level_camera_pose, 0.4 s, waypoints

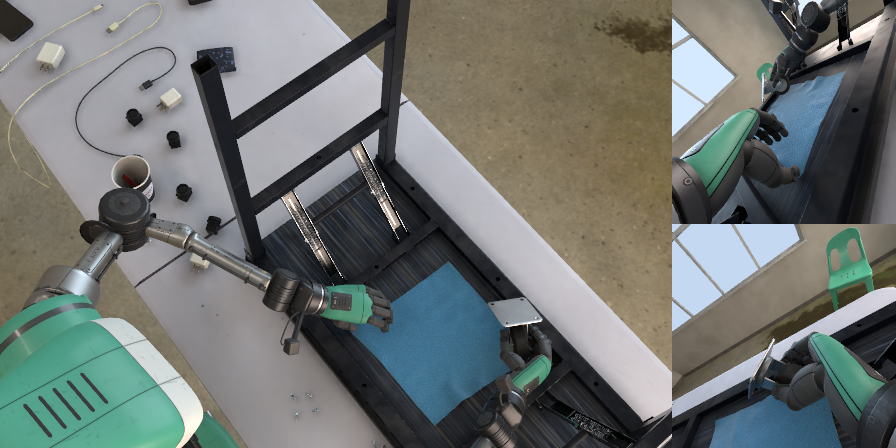R 330 1524 458, -16 39 91, 98 0 18, 32, tips 13 22 124, 18 69 125, 2 69 125, -14 69 121, -29 64 109. L 40 1559 482, 34 94 -1, -94 34 6, 50, tips 15 -15 124, 21 -79 125, 4 -79 125, -13 -80 121, -28 -82 109. Camera 2340, -1 91 41, 100 2 0
R582881365484539591598500518032t500500500i500500500m500500500r500500500l500500500 L510890370534594499406534506050t500500500i500500500m500500500r500500500l500500500

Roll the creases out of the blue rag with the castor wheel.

R583879365484539591598500518017t501547478i502472489m502485494r501495499l501499500 L510891371534594499406534506053t500503501i500499500
